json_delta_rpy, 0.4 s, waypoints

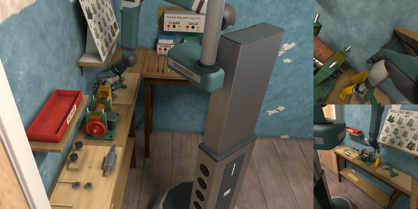R 471 323 146, 19 2 -98, 70 69 15, 57, tips 15 -3 124, 15 96 127, 6 43 75. Base. Camera -622 808 890, 65 -49 -58, -59 -81 2

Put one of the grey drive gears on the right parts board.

{"arm": {"position": {"x": -31.7, "y": 18.2, "z": 3.9}, "rotation": {"roll": -0.1, "pitch": 0.0, "yaw": 3.8}, "grip": 0.44, "thumb": {"thumb_x": 0.0, "thumb_y": 11.4, "thumb_z": 0.2}, "index": {"index_x": 0.1, "index_y": -8.6, "index_z": -0.9}, "middle": {"middle_x": 0.1, "middle_y": 0.1, "middle_z": 0.3}}, "base": {"forward": -0.1, "left": 0.0, "turn_left": 0.0}}
